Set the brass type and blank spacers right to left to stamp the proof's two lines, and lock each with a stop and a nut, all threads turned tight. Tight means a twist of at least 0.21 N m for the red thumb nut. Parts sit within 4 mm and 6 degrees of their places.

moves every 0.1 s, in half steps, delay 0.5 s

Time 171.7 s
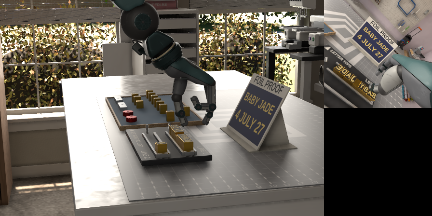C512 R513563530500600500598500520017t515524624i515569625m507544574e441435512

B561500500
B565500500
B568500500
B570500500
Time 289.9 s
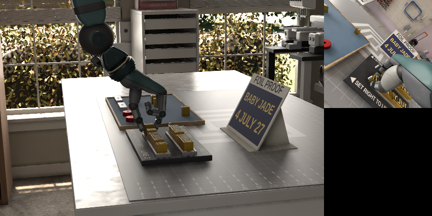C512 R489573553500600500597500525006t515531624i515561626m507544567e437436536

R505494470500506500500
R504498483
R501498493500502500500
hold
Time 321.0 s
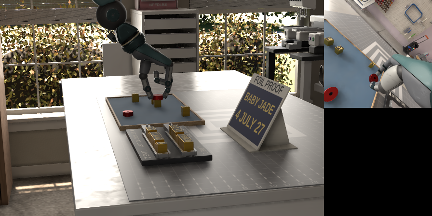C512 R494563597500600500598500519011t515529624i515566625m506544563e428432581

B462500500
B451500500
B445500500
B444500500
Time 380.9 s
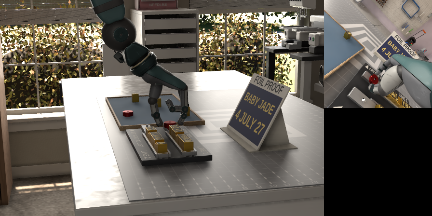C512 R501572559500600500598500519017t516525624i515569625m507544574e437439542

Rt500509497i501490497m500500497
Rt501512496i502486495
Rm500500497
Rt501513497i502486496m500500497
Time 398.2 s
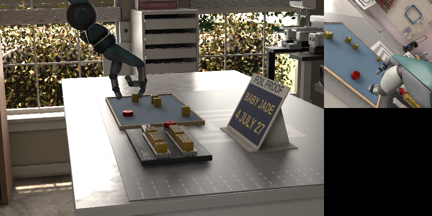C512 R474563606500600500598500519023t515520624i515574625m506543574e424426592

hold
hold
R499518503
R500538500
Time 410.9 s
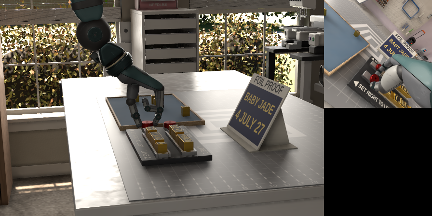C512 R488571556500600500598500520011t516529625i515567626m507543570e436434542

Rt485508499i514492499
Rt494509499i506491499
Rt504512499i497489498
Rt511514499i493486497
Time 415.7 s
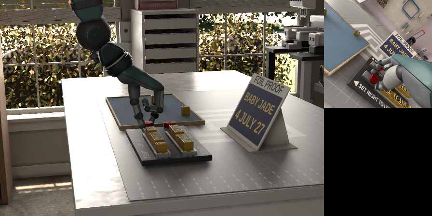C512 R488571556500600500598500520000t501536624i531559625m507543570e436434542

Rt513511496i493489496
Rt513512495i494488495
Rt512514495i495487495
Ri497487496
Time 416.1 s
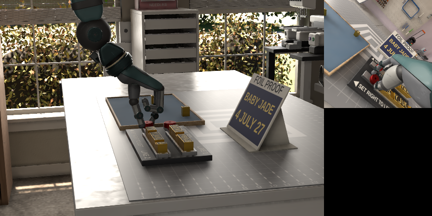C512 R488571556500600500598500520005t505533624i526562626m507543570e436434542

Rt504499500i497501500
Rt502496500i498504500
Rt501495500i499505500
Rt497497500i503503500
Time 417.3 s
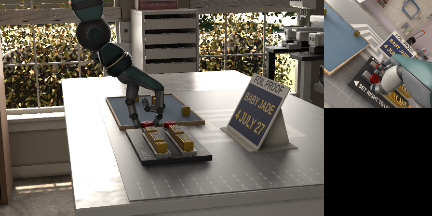C512 R488571556500600500598500520014t504527625i527568626m507543570e436434542

Ri494491497
Rt513508498i494491496
Rt513509497i493491496
Rt513510496i492490495
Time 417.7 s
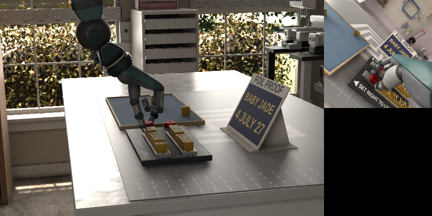C512 R488571556500600500598500520000t501536624i530559625m507543570e436434542

Rt513512496i493489496
Rt512513496i494488496
Rt510515495
Rt508515495
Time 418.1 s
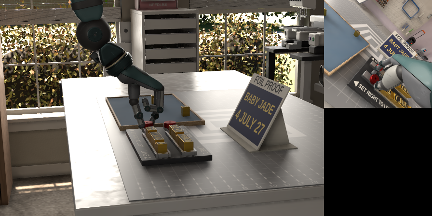C512 R488571556500600500598500520006t505533625i526562625m507543570e436434542

Rt503498499i498503500
Rt502495500i499505500
Rt499495500i500505500
Rt493498500i507502500
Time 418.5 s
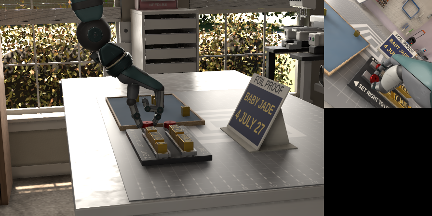C512 R488571556500600500598500520010t514529625i517566625m507543570e436434542

Rt485503500i513497500
Rt483507500i516493500
Rt489509500i511492500
Rt498510500i502491499
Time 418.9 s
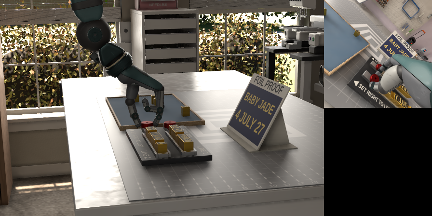C512 R488571556500600500598500520015t517526624i515569625m507543570e436434542

Rt507513499i494488497
Rt511514498i492486496
Rt512508499i494490497
hold
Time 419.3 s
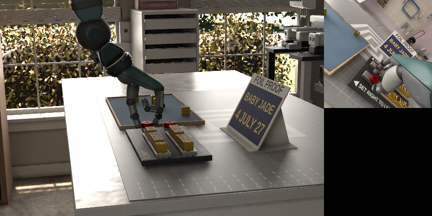C512 R488571556500600500598500520009t499530625i532565626m507543570e436434542

Rt513508498i494491496
Ri493491496
Rt513510497i492490496
Rt513511496i493489496
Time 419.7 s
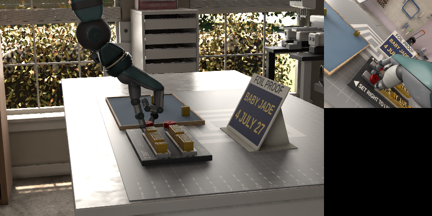C512 R488571556500600500598500520000t501536624i529560625m507543570e436434542

Rt513513495i494488496
Ri496487496
Rt510515495
Rt503499500i497502500
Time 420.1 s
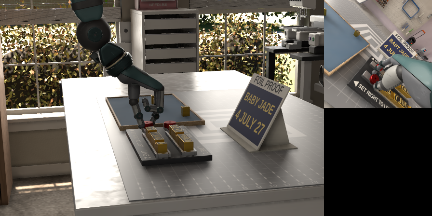C512 R488571556500600500598500520006t505532625i525563625m507543570e436434542

Rt502496500i498505500
Rt501495500i499505500
Rt496497500i504503500
Rt488501500i511499500
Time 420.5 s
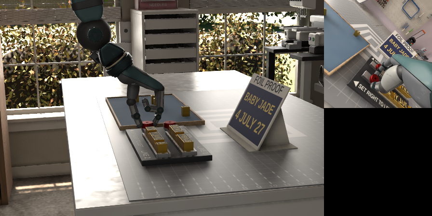C512 R488571556500600500598500520010t515529625i516566626m507543570e436434542

Rt484506500i516494500
Rt485508499i514492499
Rt494509499i506491499
Rt504512499i497489498
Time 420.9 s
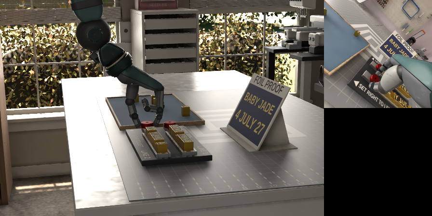C512 R488571556500600500598500520017t517525625i515570626m507543570e436434542

Rt510514499i492486497
Rt512509499i493490497
Rt512508499
Ri494491496
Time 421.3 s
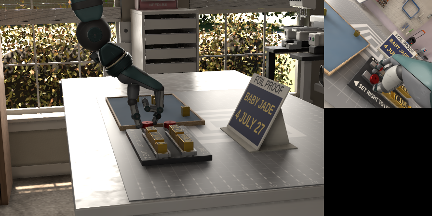C512 R488571556500600500598500520006t499532624i532563625m507543570e436434542

Rt512509498i494491496
Rt513510497i493490496
Rt513511496i493490496
Rt513512496i493489496
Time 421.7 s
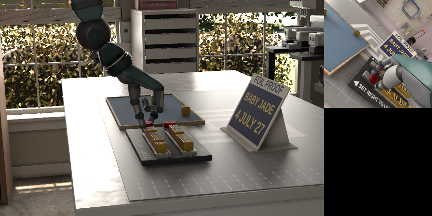C512 R488571556500600500598500520002t502535624i529560626m507543570e436434542

Rt512513495i495487495
Ri496486496
Rt504500500i496501500
Rt502497500i498503500
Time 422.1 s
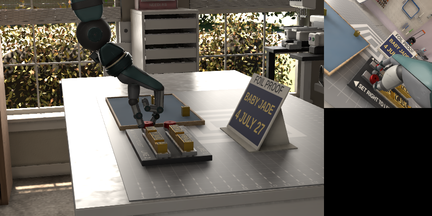C512 R488571556500600500598500520007t507532625i524563626m507543570e436434542

R500500500t501495500i499505500
Rt498496499i502504499
Rt491499500i509501500
Rt485504500i515496500
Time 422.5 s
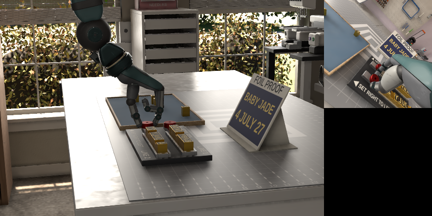C512 R488571556500600500598500520011t516529624i515566626m507543570e436434542

Rt484508500i516492500
Rt490509500i509492500
Rt500511500i500490499
Rt509513499i494487497
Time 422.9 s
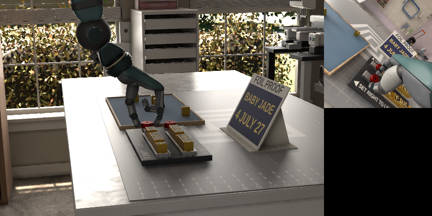C512 R488571556500600500598500520018t514525624i518571625m507543570e436434542

Rt511514498i492486496
Rt512508499i494491497
Rt512507499i494491497
Rt513508498i494491496
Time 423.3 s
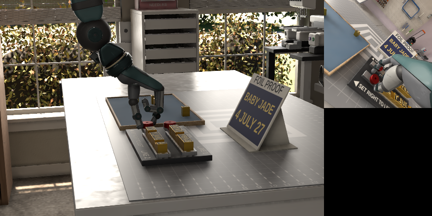C512 R488571556500600500598500520006t498532625i532563626m507543570e436434542

Rt513509497i493491496
Rt513510496i492490495
Rt513512496
Rt512513496i494488496
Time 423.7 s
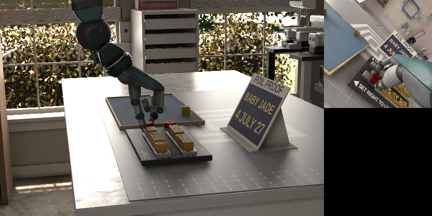C512 R488571556500600500598500520002t502535625i529560625m507543570e436434542

Rt511514495i495487496
Rt510515495i497487496
Rt504499499i498502500
Rt501496500i499505500
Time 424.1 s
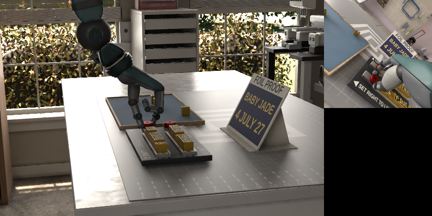C512 R488571556500600500598500520008t508531625i522564625m507543570e436434542

Rt499496500i500505500
Rt494497500i506503500
Rt487501500i513499500
Rt484506500i516494500
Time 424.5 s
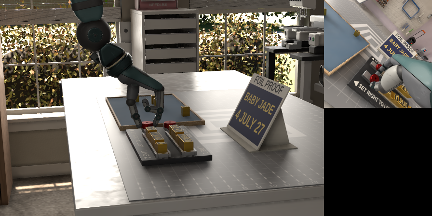C512 R488572556500600500598500520011t516529625i515566625m507543570e436434542

Rt487509500i512492500
Rt496510499i504491499
Rt505513499i496488498
Rt511514498i492486496
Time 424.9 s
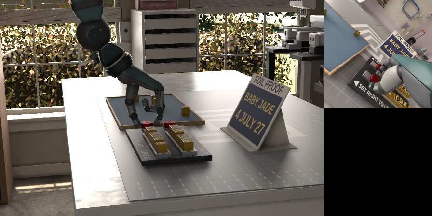C512 R488571556500600500598500520017t513525624i518571626m507543570e436434542

Rt512508499i494490497
Ri494491497
Rt512508499
Rt512509498i493491496
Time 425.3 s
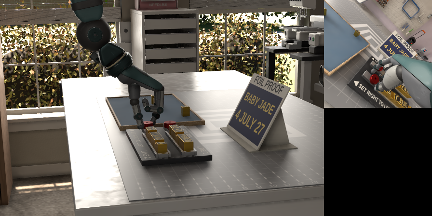C512 R488571556500600500598500520001t500535624i531560625m507543570e436434542

Rt513510497i493491496
Rt514511496i493490496
Rt513512495i494488495
Rt512514495i495487496
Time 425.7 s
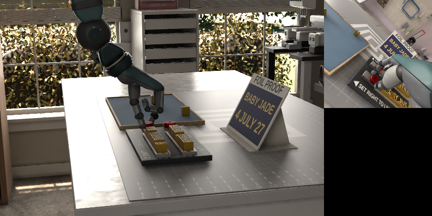C512 R488571556500600500598500520003t503534625i528561626m507543570e436434542

Rt510515495
Rt504500500i496502500
Rt503496500i498504500
Rt502495500i499505500
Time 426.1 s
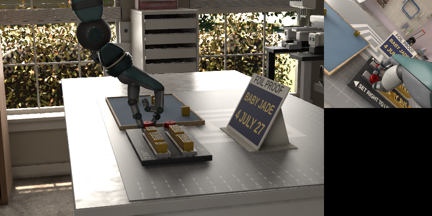C512 R488571556500600500598500520009t509530625i522565626m507543570e436434542

Rt497497500i503503500
Rt489500500i510500500
Rt484505500i515495500
Rt484508500i514492500
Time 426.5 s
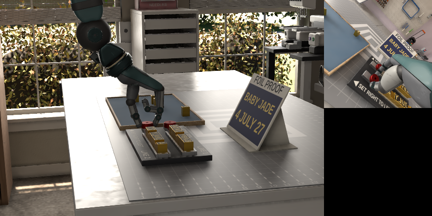C512 R488571556500600500598500520013t516528625i515568626m507543570e436434542

Rt492509499i507492499
Rt502512499i499490498
Rt510514498i493487496
Rt511513498i493487496
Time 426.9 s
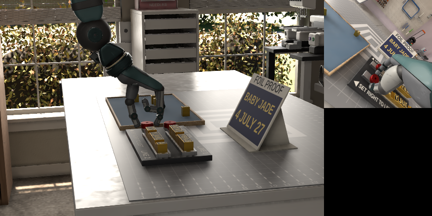C512 R488571556500600500598500520017t510525625i522570626m507543570e436434542

Rt512508499i494491497
R500500500t512507499i494491497
Rt513508498i493491496
Rt513509497i493491496
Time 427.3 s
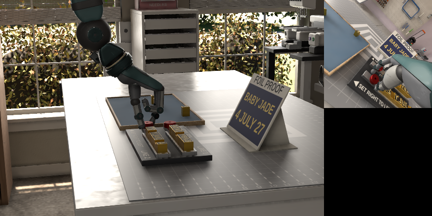C512 R488571556500600500598500520001t500536624i531560625m507543570e436434542

Rt513510496i493490496
Rt513512496i494489496
Rt512513496i495488496
Rt511515495i496487496
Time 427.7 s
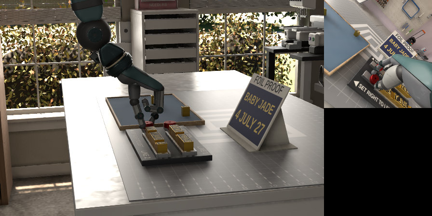C512 R488571556500600500598500520003t503534625i528561625m507543570e436434542

hold
Rt504498499i498503500
Rt502495500i499505500
Rt499495500i501505500
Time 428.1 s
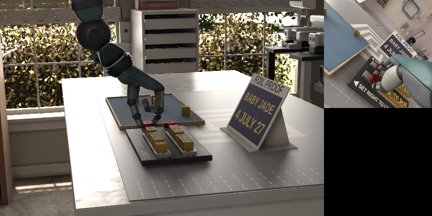C512 R488571556500600500598500520010t510530625i520565625m507543570e436434542

Rt492498500i507502500
Rt485503500i513498500
Rt483507500i516493500
Rt488509500i511492500
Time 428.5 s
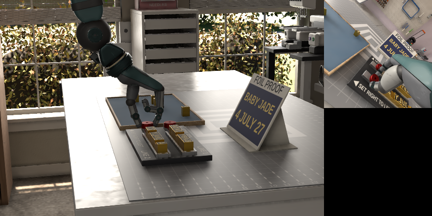C512 R488571556500600500598500520014t517527624i515568625m507543570e436434542

Rt498510500i502490499
Rt508513499i495487498
Rt511514498i492486496
Rt512508499i494491497
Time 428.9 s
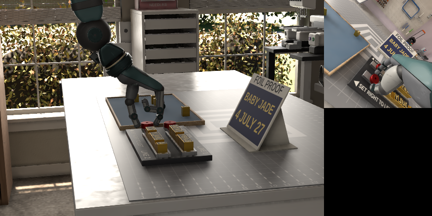C512 R488571556500600500598500520015t506526624i525569626m507543570e436434542

hold
Rt513508498i494491496
Rt513509497i493491496
Rt513510496i492490495
